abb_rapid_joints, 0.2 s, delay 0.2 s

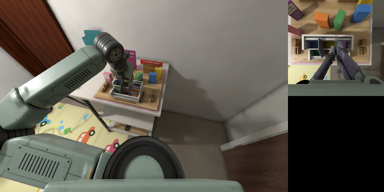R joints -84 97 64 130 81 84 -35, 637 78 139, 40 -12 -91, -25 -97 1, 2. Torso joints 578. Base. Camera 232 0 502, 63 0 -78, 0 -100 0
MoveAbsJ [-84.3,97.0,63.6,129.9,80.9,84.3,-34.5], vmax, fine, tool0;
g_MoveTo 2.2;
Set_torso [577.7];
Set_base [0.0,0.0,0.0];

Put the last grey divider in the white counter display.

MoveAbsJ [-84.5,96.2,65.1,130.9,82.4,83.6,-34.8], vmax, fine, tool0;
g_MoveTo 0.0;
Set_base [0.0,0.1,0.0];
